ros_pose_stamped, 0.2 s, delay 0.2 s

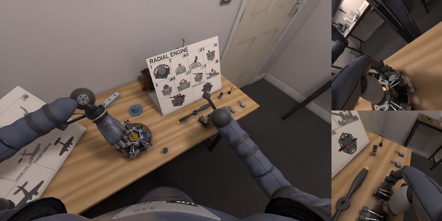R 509 -246 28, 29 17 -94, 50 -87 -1, 32, tips 15 23 124, 24 71 125, 7 70 125, -10 40 66, -22 39 60. L 347 191 87, 10 -12 -99, 76 65 0, 29, tips 15 -25 124, 24 -68 125, 6 -69 126, -10 -41 66, -22 -39 60. Base. Head 0 54. Camera 123 0 625, 58 0 -81, 0 -100 0
right_pose: {position: {x: 0.5089, y: -0.2465, z: 0.0278}, orientation: {x: -0.952, y: -0.255, z: -0.165, w: 0.048}}
right_gripper: {position: 0.0325}
right_thumb: {thumb_x: 0.0152, thumb_y: 0.0231, thumb_z: 0.1240}
right_index: {index_x: 0.0235, index_y: 0.0707, index_z: 0.1253}
right_middle: {middle_x: 0.0065, middle_y: 0.0704, middle_z: 0.1249}
right_ring: {ring_x: -0.0098, ring_y: 0.0402, ring_z: 0.0663}
right_little: {little_x: -0.0217, little_y: 0.0393, little_z: 0.0601}
left_pose: {position: {x: 0.3473, y: 0.1910, z: 0.0867}, orientation: {x: 0.415, y: 0.906, z: -0.033, w: 0.073}}
left_gripper: {position: 0.0285}
left_thumb: {thumb_x: 0.0148, thumb_y: -0.0251, thumb_z: 0.1239}
left_index: {index_x: 0.0239, index_y: -0.0684, index_z: 0.1252}
left_middle: {middle_x: 0.0063, middle_y: -0.0688, middle_z: 0.1257}
left_ring: {ring_x: -0.0102, ring_y: -0.0407, ring_z: 0.0656}
left_little: {little_x: -0.0216, little_y: -0.0392, little_z: 0.0597}
base: {forward: 0.0000, left: 0.0000, turn_left: 0.000}
head: {pan: 0.000, tilt: 0.950}

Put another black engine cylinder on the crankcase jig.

right_pose: {position: {x: 0.5083, y: -0.2464, z: 0.0182}, orientation: {x: -0.952, y: -0.254, z: -0.166, w: 0.048}}
right_gripper: {position: 0.0328}
right_thumb: {thumb_x: 0.0153, thumb_y: 0.0228, thumb_z: 0.1240}
right_index: {index_x: 0.0234, index_y: 0.0707, index_z: 0.1252}
right_middle: {middle_x: 0.0065, middle_y: 0.0705, middle_z: 0.1249}
right_ring: {ring_x: -0.0098, ring_y: 0.0402, ring_z: 0.0664}
right_little: {little_x: -0.0211, little_y: 0.0395, little_z: 0.0597}
left_pose: {position: {x: 0.3467, y: 0.1910, z: 0.0867}, orientation: {x: 0.415, y: 0.906, z: -0.033, w: 0.073}}
left_gripper: {position: 0.0287}
left_thumb: {thumb_x: 0.0149, thumb_y: -0.0248, thumb_z: 0.1240}
left_index: {index_x: 0.0239, index_y: -0.0686, index_z: 0.1252}
left_middle: {middle_x: 0.0064, middle_y: -0.0682, middle_z: 0.1258}
left_ring: {ring_x: -0.0103, ring_y: -0.0407, ring_z: 0.0648}
left_little: {little_x: -0.0211, little_y: -0.0393, little_z: 0.0595}
base: {forward: -0.0001, left: 0.0000, turn_left: 0.000}
head: {pan: 0.002, tilt: 0.951}
